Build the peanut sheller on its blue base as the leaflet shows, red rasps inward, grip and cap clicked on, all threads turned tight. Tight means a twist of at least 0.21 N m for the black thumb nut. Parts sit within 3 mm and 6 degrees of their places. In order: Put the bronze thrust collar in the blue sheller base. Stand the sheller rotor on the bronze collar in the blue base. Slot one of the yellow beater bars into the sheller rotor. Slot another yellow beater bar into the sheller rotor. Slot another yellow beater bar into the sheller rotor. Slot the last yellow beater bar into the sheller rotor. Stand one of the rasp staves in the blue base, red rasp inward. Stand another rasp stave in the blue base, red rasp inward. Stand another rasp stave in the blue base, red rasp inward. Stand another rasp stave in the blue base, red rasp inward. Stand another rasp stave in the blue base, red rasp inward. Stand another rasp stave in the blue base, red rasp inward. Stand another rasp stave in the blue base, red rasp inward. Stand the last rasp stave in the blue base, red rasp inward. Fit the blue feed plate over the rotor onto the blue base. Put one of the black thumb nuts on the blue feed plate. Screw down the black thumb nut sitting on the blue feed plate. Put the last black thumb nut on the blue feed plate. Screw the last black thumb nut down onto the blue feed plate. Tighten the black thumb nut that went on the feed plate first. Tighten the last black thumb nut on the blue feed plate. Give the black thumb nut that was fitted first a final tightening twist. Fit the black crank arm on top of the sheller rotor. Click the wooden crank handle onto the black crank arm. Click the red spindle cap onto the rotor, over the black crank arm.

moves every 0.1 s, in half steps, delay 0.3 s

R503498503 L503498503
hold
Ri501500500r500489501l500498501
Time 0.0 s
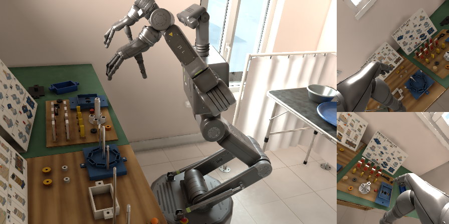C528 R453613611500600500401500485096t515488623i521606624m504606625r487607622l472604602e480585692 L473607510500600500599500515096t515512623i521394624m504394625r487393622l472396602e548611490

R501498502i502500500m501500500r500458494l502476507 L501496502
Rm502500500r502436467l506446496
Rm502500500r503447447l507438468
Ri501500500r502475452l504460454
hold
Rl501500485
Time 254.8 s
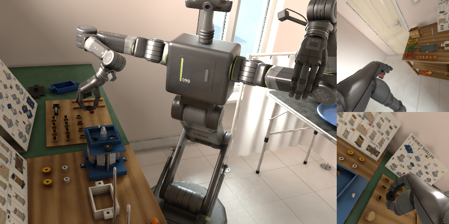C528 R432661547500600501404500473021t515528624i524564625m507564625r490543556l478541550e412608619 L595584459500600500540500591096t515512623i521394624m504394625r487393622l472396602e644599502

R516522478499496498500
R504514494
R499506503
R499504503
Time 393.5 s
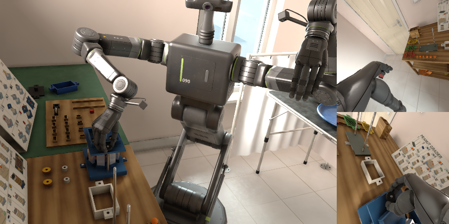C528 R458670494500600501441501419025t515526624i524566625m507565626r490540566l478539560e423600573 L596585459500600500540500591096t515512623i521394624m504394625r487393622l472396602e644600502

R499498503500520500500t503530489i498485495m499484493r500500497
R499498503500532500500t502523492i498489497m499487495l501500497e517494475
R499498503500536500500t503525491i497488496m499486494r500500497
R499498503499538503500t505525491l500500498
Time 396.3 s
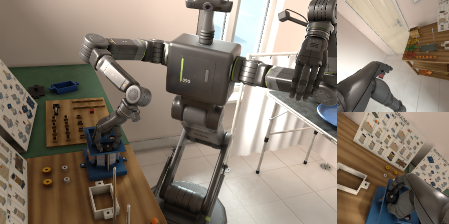C528 R458670494500600500402500482035t510522624i526572625m506571625r490543558l478540553e434601557 L596585459500600500540500591096t515512623i521394624m504394625r487393622l472396602e644600502

Rr500501503
Rm500499500r500500502
Rl500500501
Rr500499501l500500501
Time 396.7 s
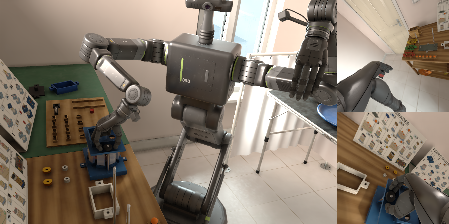C528 R458670494500600500402500482038t514520624i524573625m506574625r490541563l479538557e434601557 L596584459500600500540500591096t515512623i521394624m504394625r487393622l472396602e644600502

R499494503l500500501
R497470503r500500501
R494444506e498466513
R473436520
R448446534500498500500t500497500i500503500m500503500
R417462553
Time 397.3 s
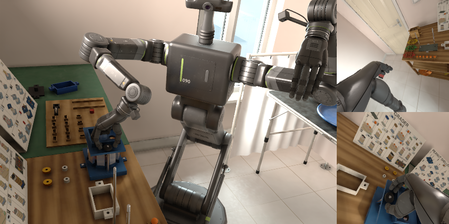C528 R458667494500600500402500482037t515521624i524573625m506573625r490540566l479539559e434600557 L596584459500600500540500591096t515512623i521394624m504394625r487393622l472396602e644600502

R398474568500498500500
R390490580500498500500e439500613
R395498582500496500500
R399504587
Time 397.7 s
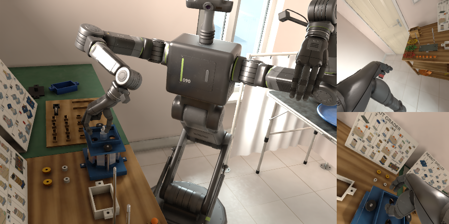C528 R446657502500600500402500481042t515518624i524575625m506575625r490540566l479539559e428594568 L596584459500600500540500591096t515512623i521394624m504394625r487393622l472396602e644599502

R404508590500498500500
R405514593500498500500
R408518597500498500500e484538628
R414520601500498500500e495544628
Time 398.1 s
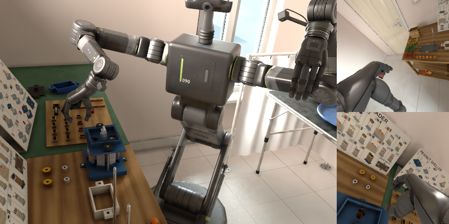C528 R425657519500600500402500479043t515518624i524575625m506576625r490540566l479539559e416597592 L596584459500600500540500591096t515512623i521394624m504394625r487393622l472396602e644600502

R419520603500498500500e508548628
R425524608500498500500
R427526609500496500500
R432528612
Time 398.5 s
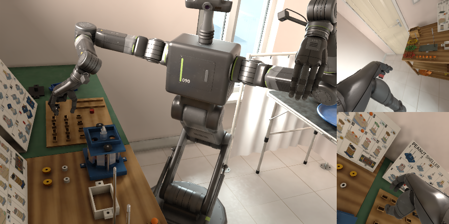C528 R407661538500600500403500477043t515518624i524575625m506576625r490540566l479539559e413605618 L595584459500600500540500591096t515512623i521394624m504394625r487393622l472396602e644600502

R437528612501498502500
R442530615501498502500
R447532617e569560597
R452534620500498500500
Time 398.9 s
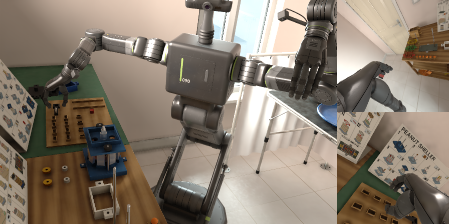C528 R392667561501600500403501475043t515518624i524575625m506576625r490540566l479539559e418618644 L595584459500600500540500591096t515512623i521394624m504394625r487393622l472396602e644600502

R458538618
R462540618501498502500
R466540617501498502500e575530559
R471544613500498500500e569526548
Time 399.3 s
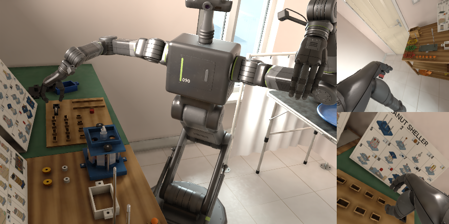C528 R381674585501600500404500474043t515518624i524575625m506576625r490540566l479539559e432630664 L595584459500600500540500591096t515512623i521394624m504394625r487393622l472396602e644599502

R475548601500498500500e559520537
R483546573e542512526
R491542543e525512513
R497528516
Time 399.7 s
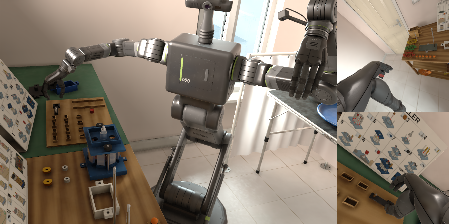C528 R375683609500600500404500472043t515518624i524575625m506576625r490540566l479539559e447636676 L596584459500600500540500591096t515512623i521394624m504394625r487393622l472396602e644600502

R499516503
hold
R501502497
hold
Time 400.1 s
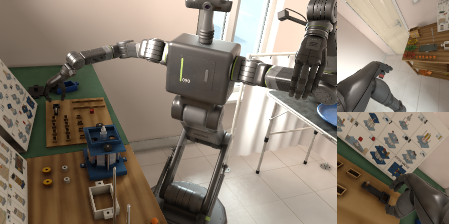C528 R373690617500600500404500472043t515518624i524575625m506576625r490540566l479539559e453638679 L595584459500600500540500591096t515512623i521394624m504394625r487393622l472396602e644600502

hold
hold
hold
hold
R500500494
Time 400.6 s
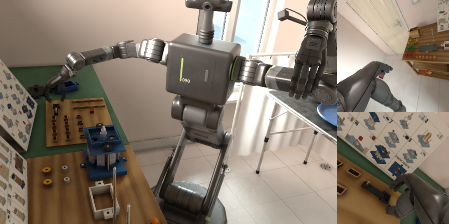C528 R373691617500600500404500472043t515518624i524575625m506576625r490540566l479539559e453638679 L596584460500600500540500591096t515512623i521394624m504394625r487393622l472396602e644600502

R499500492
R500498494
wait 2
R499502498
R499518498500498500500
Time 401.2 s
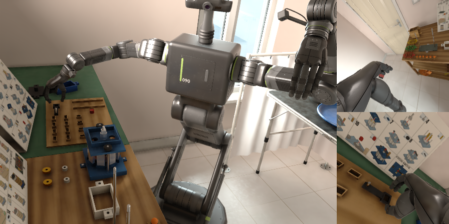C528 R373691616500600500404500472043t515518624i524575625m506576625r490540566l479539559e453638679 L596584459500600500540500591096t515512623i521394624m504394625r487393622l472396602e644600502

R499534498
R499536498502498499500
R499526498
R499514498
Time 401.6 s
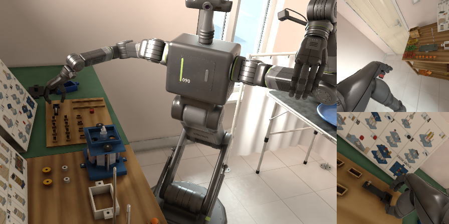C528 R373693616500600500404500471043t515518624i524576625m506576625r490540566l479539559e453638679 L596584459500600500540500591096t515512623i521394624m504394625r487393622l472396602e644600502

R499504498
hold
Rt501503500i500498500m500498500
Rt500505500i500496500m500496500
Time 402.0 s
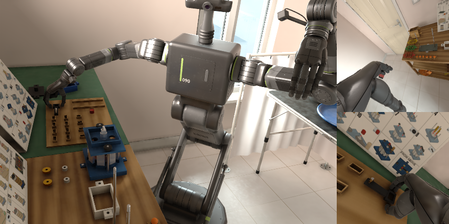C528 R373698616500600500404500471043t515518624i524575625m506576625r490540566l479539559e452639678 L596584459500600500540500591096t515512623i521394624m504394625r487393622l472396602e644600502

hold
R501500497500500500500t500505500i500496500m500495500
Ri500496500m500496500
Rt501504500i500496500m500496500
Rt501505500i500496500m500495500
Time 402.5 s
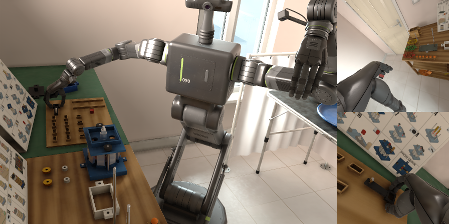C528 R373698616500600500404500471037t515521624i524572625m506572625r490540566l479539559e452639678 L596584459500600500540500591096t515512623i521394624m504394625r487393622l472396602e644600502

Ri500496500
Rt501506500i500496500m500495500
Rt501502500i499500500m501500500
Rt501512497i499497499m500496498r500500499l500501499
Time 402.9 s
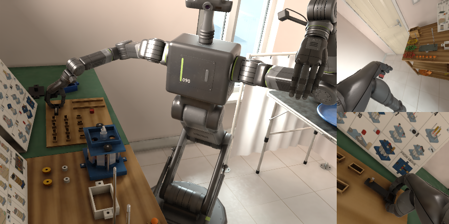C528 R373698616500600500404500471030t514522625i524568625m506567625r490540566l479539559e452639678 L596584459500600500540500591096t515512623i521394624m504394625r487393622l472396602e644600502

Rt502521495i498493498m500493497r500500497l501501498
Rt503527492i499489497m499489496l501500497
Rm499489496r500500497l501500497
Ri499488496m499488495r500500497
Rr500500497l500500498
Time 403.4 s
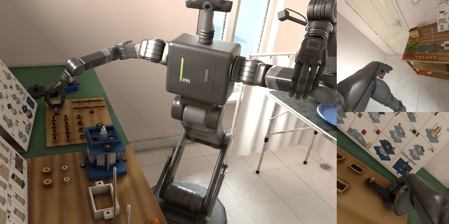C528 R373698616500600500404501471027t515525624i523567625m506566625r490541564l479539558e452639678 L596584459500600500540500591096t515512623i521394624m504394625r487393622l472396602e644600502

Rr500500497l500500498
Ri498489497m500488496r500500497l500500498
R501488496500498500500
R507468489500492500500r500501497l500501498e501494502
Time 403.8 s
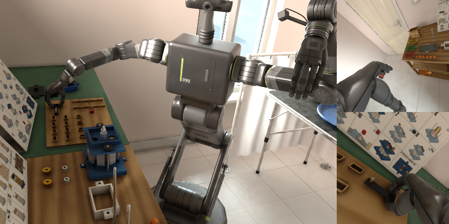C528 R373698616500600500404500471026t515525624i524566625m506566625r490540561l479539555e452639678 L596584459500600500540500591096t515512623i521394624m504394625r487393622l472396602e644600502

R521446470500474500500e502486506
R542436444500450500500e498474507
R559434419500430500500e491470503
R567438405500420500500t502525492i499488497r499501499l500501499e479472494
